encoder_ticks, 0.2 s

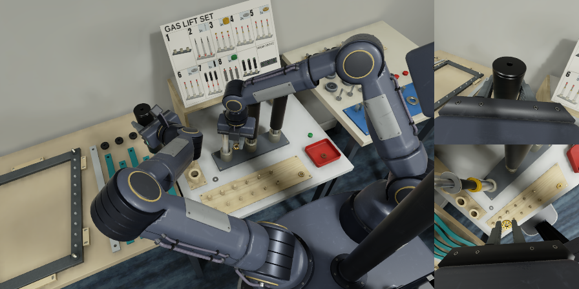R joints -33 54 8 82 -25 60 90, 446 95 232, 0 0 -100, -57 -82 0, 22. L joints 49 27 51 122 33 -56 -58, 564 349 364, 88 37 -29, 39 -92 0, 50. Torso joints 539. Base. Camera -94 349 1051, 56 -19 -81, -39 -92 -5
1668,2659,2142,2978,1759,2736,3070,22,2611,2359,2632,3432,2426,1416,1386,50,539,0,0,2048

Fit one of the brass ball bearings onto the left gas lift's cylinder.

1687,2657,2171,2917,1749,2803,2946,0,2611,2358,2632,3432,2427,1416,1386,40,540,0,0,2048
